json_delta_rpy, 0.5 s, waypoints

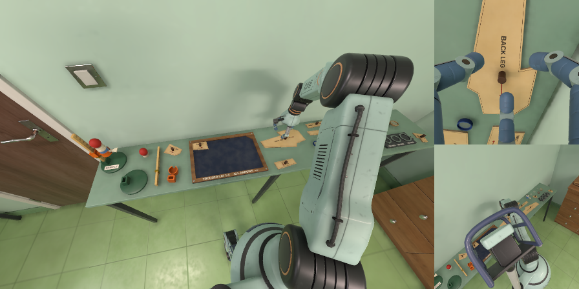R 499 -255 87, 1 0 -100, 94 -34 1, 54, tips 0 -35 147, 30 18 147, -30 18 147. Base. Camera 43 197 713, 57 -10 -82, -17 -98 0

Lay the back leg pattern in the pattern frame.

{"arm": {"position": {"x": -1.4, "y": -13.6, "z": 0.7}, "rotation": {"roll": 0.1, "pitch": 0.1, "yaw": 0.3}, "thumb": {"thumb_x": 0.0, "thumb_y": 0.1, "thumb_z": 0.0}, "index": {"index_x": 0.2, "index_y": -0.1, "index_z": 0.0}, "middle": {"middle_x": 0.0, "middle_y": 0.1, "middle_z": -0.1}}, "base": {"forward": 0.0, "left": -0.1, "turn_left": 0.0}}
